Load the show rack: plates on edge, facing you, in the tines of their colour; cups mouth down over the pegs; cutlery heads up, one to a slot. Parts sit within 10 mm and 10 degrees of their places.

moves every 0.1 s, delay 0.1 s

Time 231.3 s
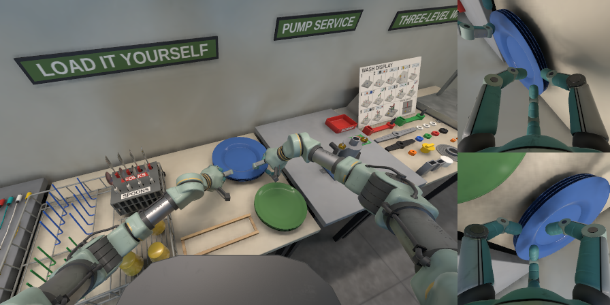C546 R537664390461586532433450555043t500471633i525515632m475515633e591594310 L496660376541560568486578439027t500522647i519489647m481489647e423626284 E500546

R493498504
R495497503
R496496502
R495493501
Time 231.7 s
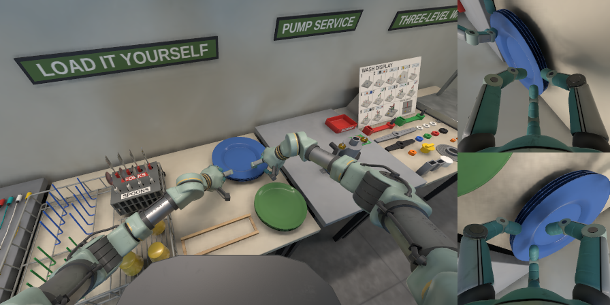C546 R536664392461586532433450555043t500470633i525515632m475515633e588594311 L496660376541560568486578439027t500522647i519489647m481489647e423626284 E500546

R495489501
R494483502
R494477502t500504498
R493473503t500505498
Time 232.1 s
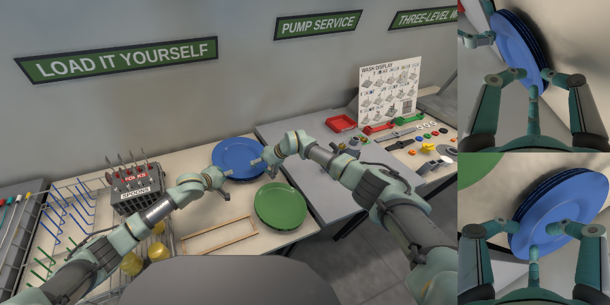C546 R535663392461587531433450555045t500467634i525515632m475515633e588593312 L496660376541560568486578439027t500522647i519489647m481489647e423626284 E500546

R493473503t500506498
R494480502t500507497
hold
Rt500506497
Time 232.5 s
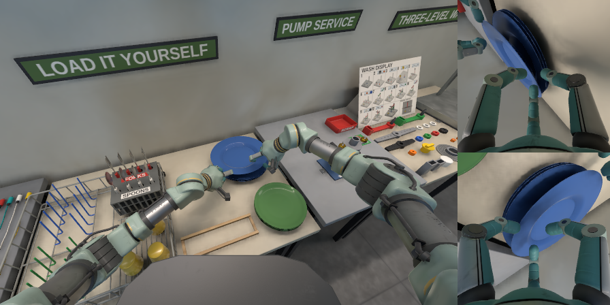C546 R534656393461587531433450555044t500469633i525515632m475515633e589590313 L496659376541560568486578439027t500522647i519489647m481489647e423626284 E500546

Rt500506498
hold
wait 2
Rt500503499
L501497504
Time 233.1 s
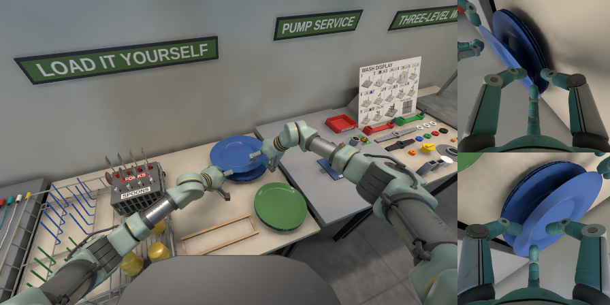C546 R533655393461587531433450555042t500472632i525515632m475515633e589589313 L496660376541560568486578439027t500522647i519489647m481489647e423626284 E500546

Rt500502499 L505495514500500501500
L509494520499500502500
L510496522
Rt500502499 L509498519
